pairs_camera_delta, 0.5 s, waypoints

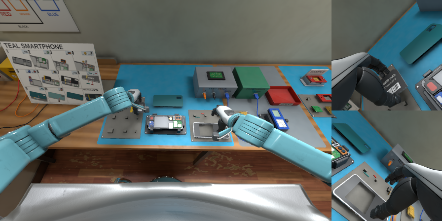R 222 55 564, 2 48 88, 0 -88 48, 76, tips 15 3 126, 21 92 126, 4 97 125. L -135 -20 624, 0 52 86, -1 86 -52, 56, tips 15 -11 125, 21 -81 126, 4 -82 125. Base. Head 0 58. Camera 587, 0 -53 -85

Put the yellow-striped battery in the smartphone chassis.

R: position x=-8 y=+24 z=+27 rotation rx=-2.3 ry=+0.1 rz=+2.9 grip=+12 thumb thumb_x=+0 thumb_y=-8 thumb_z=-1 index index_x=+0 index_y=+6 index_z=-1 middle middle_x=+0 middle_y=+2 middle_z=+0 | L: position x=+100 y=+53 z=-22 rotation rx=-0.6 ry=-0.5 rz=+0.3 grip=-15 thumb thumb_x=+0 thumb_y=-6 thumb_z=+0 index index_x=+0 index_y=+4 index_z=-1 middle middle_x=+0 middle_y=+2 middle_z=+0 | base forward=+0 left=+0 turn_left=+0.0 | head pan=+0.0 tilt=-0.1
